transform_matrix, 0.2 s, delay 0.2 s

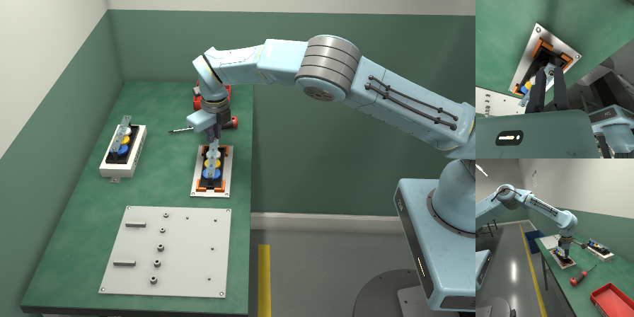R 650 -200 61, 0 -1 -100, -69 -73 1, 14. Base. Camera 555 698 741, 3 -76 -65, -100 -4 0
matrix: 0.726 -0.688 0.001 0.650 -0.688 -0.726 -0.009 -0.200 0.007 0.006 -1.000 0.061; gripper: 0.014
base: 0.000 0.000 0.000

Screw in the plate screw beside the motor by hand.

matrix: 0.948 -0.318 0.000 0.650 -0.318 -0.948 0.000 -0.202 0.000 0.000 -1.000 0.060
